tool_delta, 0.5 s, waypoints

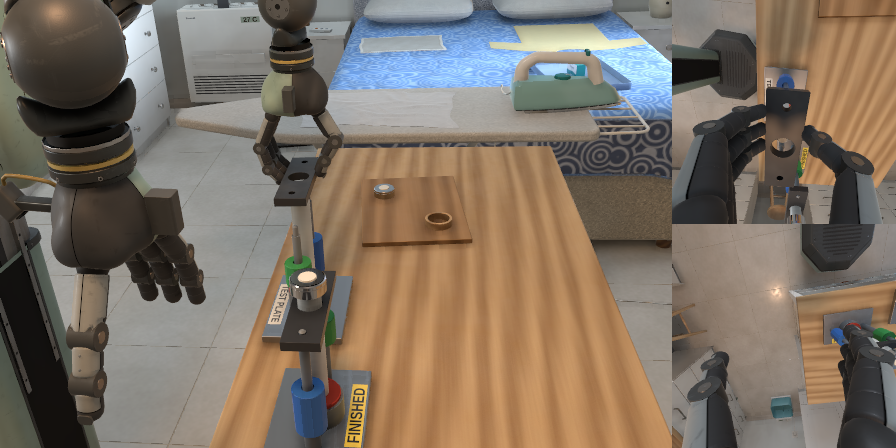R -182 334 450, 0 100 0, 19 0 98, 126, tips 0 -75 145, 23 74 147, 0 74 147, -23 74 147. L -74 395 923, -1 100 0, 99 1 -12, 38, tips 0 29 144, 23 -27 146, 0 -27 146, -23 -27 146. Base. Camera 1494, -3 47 88, 100 6 0

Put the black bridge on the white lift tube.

R500500500i500500500m500500500r500500500 L501499510499500500485t500475491i500515495m500514496r500514496 B500500500
